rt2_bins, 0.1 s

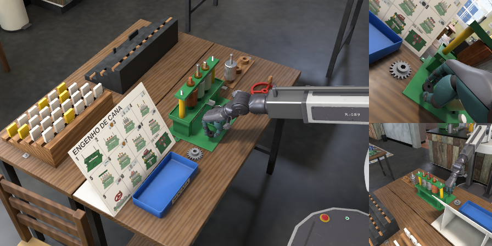R 715 98 62, 0 0 -100, 100 -2 0, 21, tips 14 28 122, 24 65 123, 5 64 122, -7 29 64, -16 31 56. Base. Camera 215 1208 1324, 35 -62 -70, -87 -49 0

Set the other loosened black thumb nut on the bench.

0 127 127 122 128 128 128 238 128 128 128 128 128 128 128 128 128 128 128 128 128 128 128 128 128 128
